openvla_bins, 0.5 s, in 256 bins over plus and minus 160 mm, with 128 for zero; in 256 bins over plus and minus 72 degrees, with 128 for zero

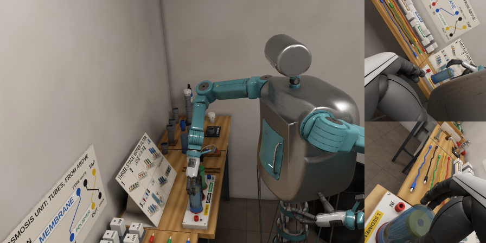R 57 296 1400, 9 90 43, -34 43 -83, 64, tips 15 7 125, 24 86 125, 6 87 125. L 461 300 1149, -39 -39 84, 83 -53 14, 96, tips 15 12 123, 21 -106 124, 4 -106 125. Base. Camera 1017, -9 -90 -42

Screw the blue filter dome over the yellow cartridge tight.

126 128 128 123 80 106 171 128 128 128 128 128 128 128 128 128 128 128 128 128 128 128 255 128 128 128 128 128 128 128 128 128 128 128 128
